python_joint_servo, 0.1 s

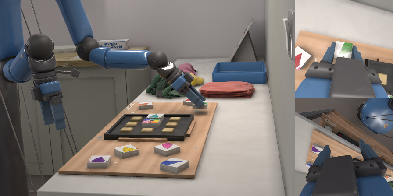R joints 46 -13 127 4 -110 93, 282 -402 107, 10 0 -99, -67 74 -7, 94. L joints -18 14 76 -18 -49 26, 655 83 55, 69 2 -72, 3 -100 0, 53. Torso joints 751. Base. Camera 842 -1639 459, -21 95 -22, 98 21 -5
right.servo_j([0.805, -0.232, 2.224, 0.077, -1.916, 1.628])
right.gripper.move(0.094)
left.servo_j([-0.316, 0.246, 1.327, -0.315, -0.861, 0.461])
left.gripper.move(0.053)
torso.move(0.751)
base.move(0.000, 0.000, 0.000)

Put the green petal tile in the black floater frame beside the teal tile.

left.servo_j([-0.305, 0.233, 1.395, -0.242, -0.894, 0.351])
left.gripper.move(0.044)
